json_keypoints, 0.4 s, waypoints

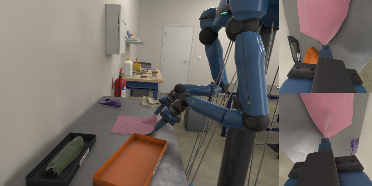R 366 -165 51, 62 -1 -78, 78 0 62, 2. L 369 70 49, 63 0 -78, -78 1 -63, 2. Base. Camera 417 973 469, 6 -97 -24, -100 -8 5
{"right": {"points": [291.3, -164.5, 145.3, 357.4, -165.4, 44.6, 374.5, -165.4, 58.1]}, "left": {"points": [293.3, 69.9, 142.1, 360.2, 69.8, 41.9, 377.2, 69.6, 55.6]}, "base": [0.0, 0.0, 0.000]}

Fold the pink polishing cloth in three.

{"right": {"points": [283.5, -164.3, 140.0, 350.0, -165.0, 39.7, 365.7, -165.0, 52.1]}, "left": {"points": [286.0, 70.2, 137.2, 351.3, 70.0, 35.8, 370.6, 69.8, 51.3]}, "base": [0.0, 0.1, 0.000]}
